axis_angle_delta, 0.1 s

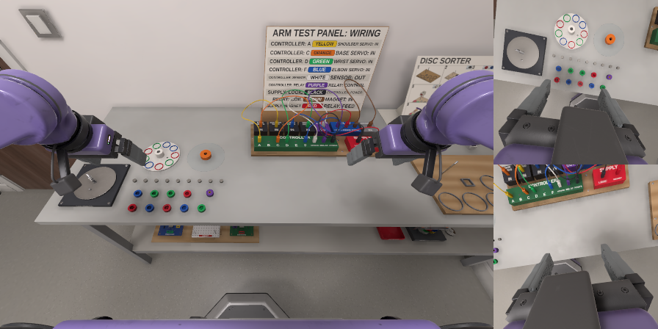R 422 -291 243, 38 0 -93, 0 -100 0, 94. L 421 290 244, 37 0 -93, -1 -100 0, 94. Head 0 52. Camera 125 0 596, 62 0 -78, 0 -100 0

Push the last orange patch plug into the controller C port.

done
